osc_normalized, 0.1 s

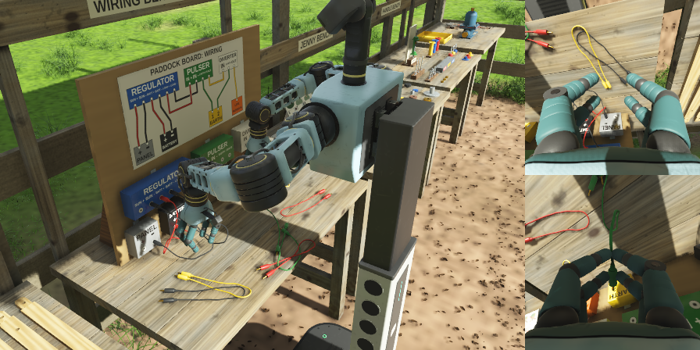R 422 -68 207, 2 -1 -100, 49 87 0, 0, tips 19 -9 129, 19 7 129, -19 12 130, -19 -11 130. L 296 402 236, 7 -1 -100, 17 99 0, 35, tips 19 26 131, 19 -26 131, -19 -26 131, -19 26 131. Base. Camera -411 1102 992, 50 -71 -49, -82 -57 -2

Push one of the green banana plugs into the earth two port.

[0.056, -0.089, -0.143, 0.000, -0.003, 0.137, 1.00, 0.000, 0.000, 0.000, 0.000, 0.000, 0.000, 0.000, 0.000, 0.000, 0.000, 0.000, 0.000, 0.000, 0.000, 0.000, 0.000, 0.000, 0.000, 0.36, 0.000, 0.000, 0.000, 0.000, 0.000, 0.000, 0.000, 0.000, 0.000, 0.000, 0.000, 0.000, 0.000, 0.000, 0.000]
